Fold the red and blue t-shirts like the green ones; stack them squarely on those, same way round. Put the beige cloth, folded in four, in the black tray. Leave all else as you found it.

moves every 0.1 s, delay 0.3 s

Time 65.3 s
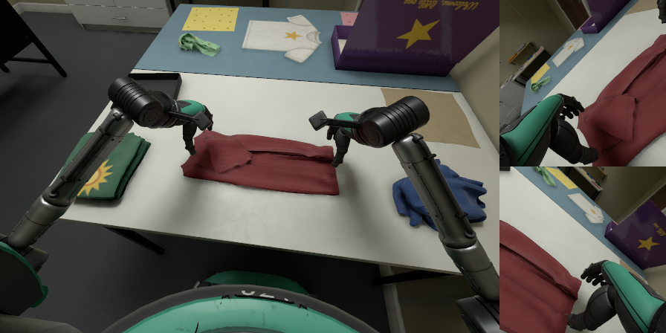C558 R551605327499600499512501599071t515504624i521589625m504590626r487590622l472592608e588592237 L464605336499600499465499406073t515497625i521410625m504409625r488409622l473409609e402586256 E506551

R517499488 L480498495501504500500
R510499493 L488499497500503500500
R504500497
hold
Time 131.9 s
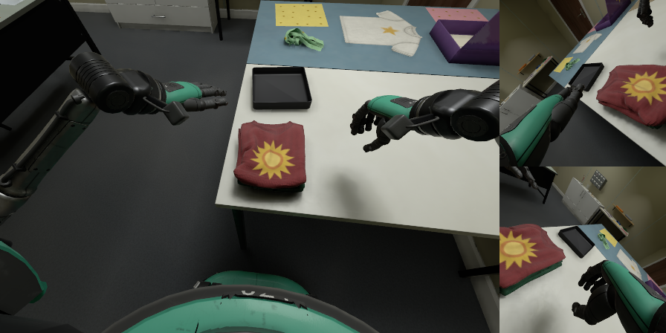C558 R560590323498600509476491597031t515523624i521570625m504570625r487570622l472572609e613572229 L468590333505600508449509415030t557397574i527357597m504347603r482358600l461380588e394578258 E506551

L516501497504497498500
L517502496505496498500m500498498
L518503496505496498500m500498498
L518505496505495498500
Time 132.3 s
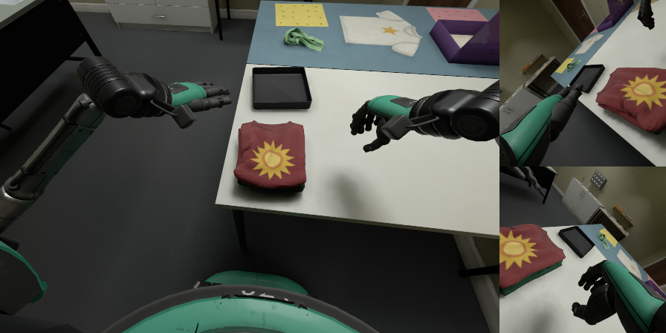C558 R560590323498600509476491597031t515523624i521570625m504570625r487570622l472572609e613572229 L472591332506599512452513413030t556396574i527356596m504347603r482355598l460377586e396580258 E506551

L519505497506495498500
L519507497506495498500
L519509497506495498500
L520510496507495497500
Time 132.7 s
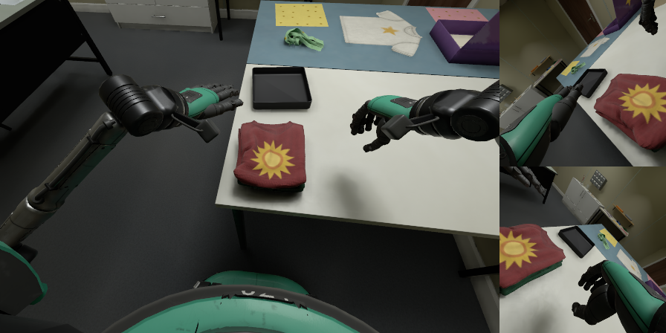C558 R560590323498600509476491597031t515523624i521570625m504570625r487570622l472572609e613572229 L479592331508598519458520412030t556396574i527356596m504346601r482355598l460377586e401585257 E506551

L520511496507494497500
L519512496507494497500
L518513497507494498500
L517514497508494498500
